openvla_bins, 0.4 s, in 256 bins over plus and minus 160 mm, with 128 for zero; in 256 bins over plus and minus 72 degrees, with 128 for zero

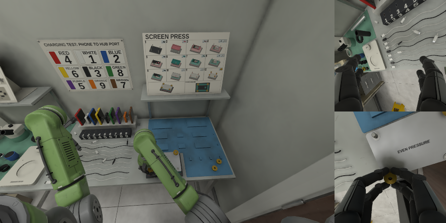R -86 296 633, 0 74 67, 97 17 -18, 1, tips 19 -9 144, 18 8 144, -18 9 144, -18 -8 145. L -489 151 572, -46 49 74, 81 57 13, 126, tips 18 74 147, 18 -74 146, -18 -74 146, -18 74 147. Base. Camera 721, 0 -74 -67

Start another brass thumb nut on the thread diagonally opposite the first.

128 130 130 128 128 128 0 128 130 127 128 125 127 128 124 127 128 131 127 128 128 128 128 128 128 255 128 128 128 128 128 128 128 128 128 128 128 128 128 128 128
